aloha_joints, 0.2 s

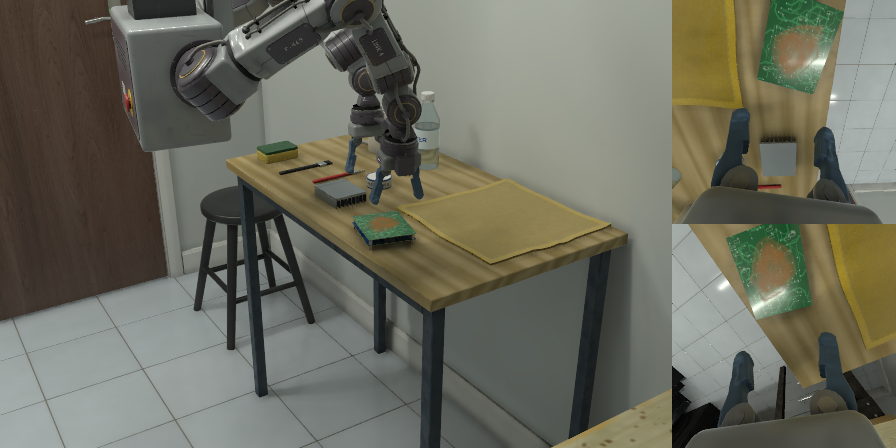R joints 131 25 23 113 29 -20 -98, 369 -206 126, 1 12 -99, 100 -9 0, 72. L joints 117 -11 46 84 34 -30 -83, 385 -35 126, -1 -12 -99, -100 9 0, 72. Torso joints 454. Base. Camera -193 -1442 673, 31 86 -41, 94 -35 -3
[2.050, -0.193, 0.807, 1.474, 0.600, -0.527, -1.442, 0.99, 2.293, 0.442, 0.402, 1.980, 0.499, -0.347, -1.706, 1.00, 0.454, 0.000, 0.000, 0.000]

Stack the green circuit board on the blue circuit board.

done
